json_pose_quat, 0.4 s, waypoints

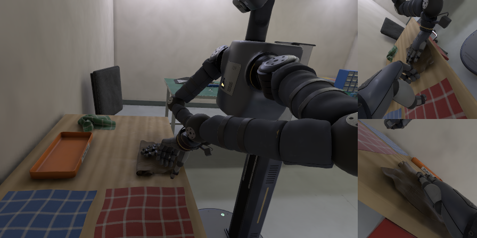R 351 11 766, 45 4 -89, 89 7 46, 30, tips 56 103 75, 27 144 97, 4 153 102, -17 145 97, -40 123 85. L 351 197 883, 26 0 -97, -7 100 -1, 44, tips 15 -17 124, 21 -76 125, 4 -76 125, -13 -76 122, -28 -79 109. Base. Camera 460 771 1279, -19 -91 -36, -98 17 9
{"right": {"position": [0.351, 0.011, 0.766], "rotation": [0.159, 0.658, 0.716, 0.172], "gripper": 0.030, "thumb": [0.056, 0.103, 0.075], "index": [0.027, 0.144, 0.097], "middle": [0.004, 0.153, 0.102], "ring": [-0.017, 0.145, 0.097], "little": [-0.040, 0.123, 0.085]}, "left": {"position": [0.351, 0.197, 0.883], "rotation": [0.131, -0.037, 0.991, -0.002], "gripper": 0.044, "thumb": [0.015, -0.017, 0.124], "index": [0.021, -0.076, 0.125], "middle": [0.004, -0.076, 0.125], "ring": [-0.013, -0.076, 0.122], "little": [-0.028, -0.079, 0.109]}, "base": [0.000, 0.000, 0.000]}

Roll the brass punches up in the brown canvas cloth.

{"right": {"position": [0.352, 0.011, 0.758], "rotation": [0.157, 0.658, 0.716, 0.172], "thumb": [0.055, 0.104, 0.074], "index": [0.026, 0.143, 0.097], "middle": [0.005, 0.153, 0.102], "ring": [-0.017, 0.145, 0.098]}, "left": {"thumb": [0.015, -0.018, 0.124], "middle": [0.004, -0.077, 0.125], "little": [-0.028, -0.078, 0.109]}}
